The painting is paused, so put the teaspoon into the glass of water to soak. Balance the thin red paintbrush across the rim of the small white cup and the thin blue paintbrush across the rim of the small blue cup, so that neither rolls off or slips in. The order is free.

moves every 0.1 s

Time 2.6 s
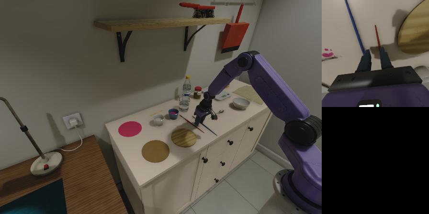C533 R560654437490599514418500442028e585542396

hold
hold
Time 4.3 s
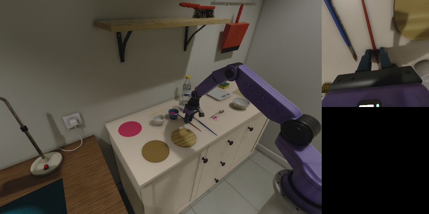C533 R546659448489598514420500440014e577554401

hold
hold
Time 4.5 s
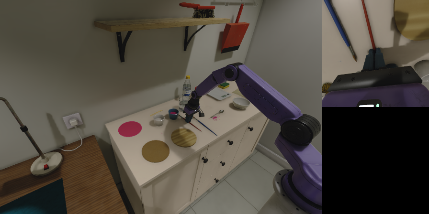C533 R546659448489598514420500440007e577554401

hold
R500500500500500500497
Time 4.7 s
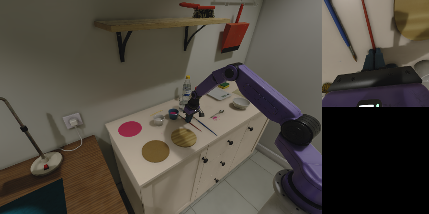C533 R546659448489598514420500440007e577554401

hold
hold
R500491500
